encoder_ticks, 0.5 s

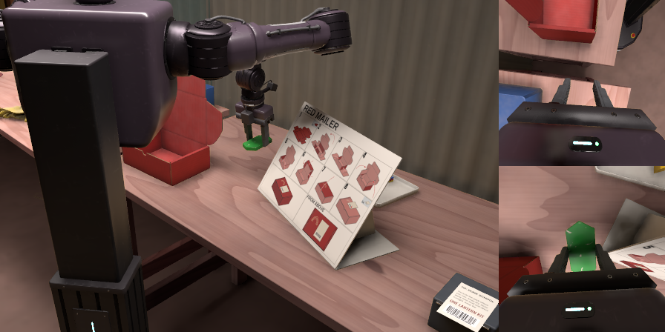R joints 96 59 -113 110 -70 -14 -8, 460 -289 134, 15 -10 -98, -53 -85 0, 51. L joints 95 22 -132 43 -68 52 -10, 599 260 151, -19 -28 -94, -83 56 0, 44. Torso joints 856. Base. Camera -887 -420 724, 89 10 -45, 12 -99 1
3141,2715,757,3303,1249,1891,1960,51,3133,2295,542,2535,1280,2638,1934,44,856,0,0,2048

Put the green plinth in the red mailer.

3133,2599,735,3478,1208,1829,2270,45,3133,2294,540,2532,1280,2641,1933,44,855,0,0,2048
